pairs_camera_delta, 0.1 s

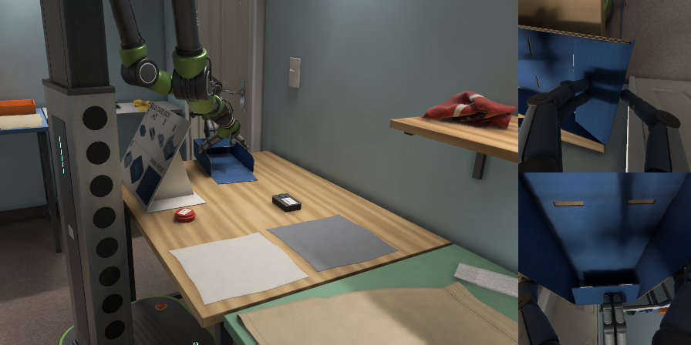R -144 -85 1762, -24 70 68, -91 9 -41, 126, tips 0 -101 129, 12 102 128, -12 96 132. L -208 -138 1878, 8 99 8, -38 -4 92, 45, tips 0 31 145, 12 -30 146, -12 -31 147. Base. Camera 537, 3 -95 -32

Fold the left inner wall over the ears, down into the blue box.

R: position x=+2 y=+4 z=+2 rotation rx=+0.5 ry=+0.4 rz=-0.8 thumb thumb_x=+0 thumb_y=+2 thumb_z=+2 index index_x=+0 index_y=-5 index_z=+4 middle middle_x=+0 middle_y=-1 middle_z=+1 | L: position x=+0 y=+7 z=+3 rotation rx=+4.7 ry=+1.1 rz=+2.4 grip=-18 thumb thumb_x=+0 thumb_y=-6 thumb_z=-1 index index_x=+0 index_y=+3 index_z=+0 middle middle_x=+0 middle_y=+4 middle_z=-1 | base forward=+0 left=+0 turn_left=+0.0
